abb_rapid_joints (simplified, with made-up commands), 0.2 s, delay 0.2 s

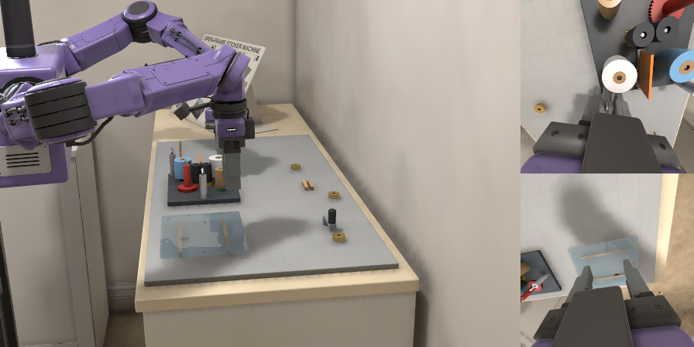R joints 138 73 50 114 -39 -111 78, 443 -342 143, 0 0 -100, -10 -99 0, 58. L joints 115 18 61 92 -41 -84 -29, 501 40 68, 0 0 -100, -90 44 0, 26. Torso joints 673. Base. Camera 230 -1585 574, 20 93 -32, 98 -22 -2
T_ROB_R: MoveAbsJ [138.4,72.8,50.2,113.5,-39.3,-111.3,78.1], v10, fine, tool0;
T_ROB_R: g_MoveTo 57.7;
T_ROB_L: MoveAbsJ [115.1,18.5,61.2,91.8,-41.0,-83.7,-29.1], v10, fine, tool0;
T_ROB_L: g_MoveTo 25.7;
Set_torso [672.7];
Set_base [0.0,0.0,0.0];

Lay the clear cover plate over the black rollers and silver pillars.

T_ROB_R: MoveAbsJ [138.9,75.4,50.7,114.5,-39.5,-113.4,71.7], v60, fine, tool0;
T_ROB_L: MoveAbsJ [117.3,18.5,61.8,91.8,-38.4,-85.6,-28.4], v50, fine, tool0;
